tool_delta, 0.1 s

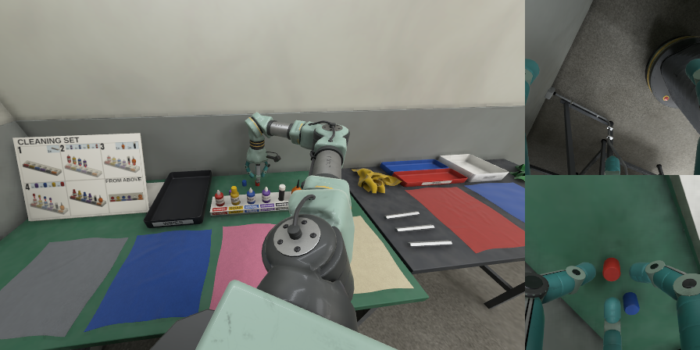R -21 468 641, 0 100 0, -82 0 -58, 38, tips 0 -27 147, 23 14 147, -23 13 147. L -585 280 -218, 0 100 0, 36 0 93, 142, tips 0 82 147, 71 -41 147, -71 -41 147. Base. Head -69 35. Camera 518, 0 58 81, 100 0 0

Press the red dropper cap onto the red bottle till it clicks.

R500500500500500500499t500501500i500500500m500500500 L500500500500500500500 B500500500 E500500
